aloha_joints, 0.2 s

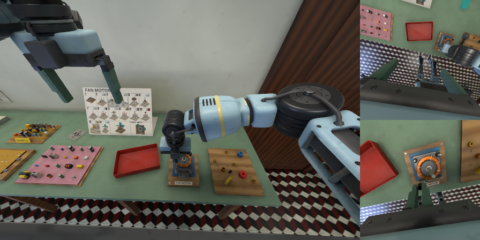R joints 112 6 -109 94 -86 72 -93, 415 28 137, 0 -1 -100, -1 -100 1, 11. L joints 130 44 -74 108 118 -115 72, 377 212 463, 0 0 -100, 0 -100 0, 110. Torso joints 479. Base. Head 2 42. Camera 145 3 607, 74 3 -67, 3 -100 0
[2.266, 0.774, -1.283, 1.878, 2.066, -1.999, 1.260, 1.00, 1.951, 0.109, -1.903, 1.648, -1.499, 1.252, -1.625, 0.10, 0.479, 0.000, 0.000, 0.000, 0.034, 0.734]

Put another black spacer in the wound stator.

[2.266, 0.774, -1.283, 1.878, 2.066, -1.999, 1.260, 1.00, 1.951, 0.112, -1.903, 1.650, -1.500, 1.251, -1.626, 0.07, 0.479, 0.000, 0.000, 0.000, 0.034, 0.734]
